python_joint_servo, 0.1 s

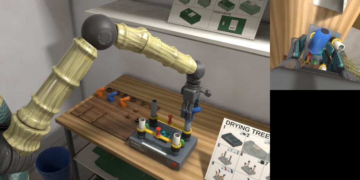R joints 144 17 -25 85 2 -56 61, 749 -600 235, 0 0 -100, -100 3 0, 62. Torso joints 594. Camera -209 -933 988, 70 47 -54, 56 -83 0
arm.servo_j([2.515, 0.289, -0.432, 1.476, 0.039, -0.984, 1.064])
arm.gripper.move(0.062)
torso.move(0.594)

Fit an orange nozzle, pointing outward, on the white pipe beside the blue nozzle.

arm.servo_j([2.543, 0.268, -0.437, 1.459, 0.043, -1.034, 1.071])
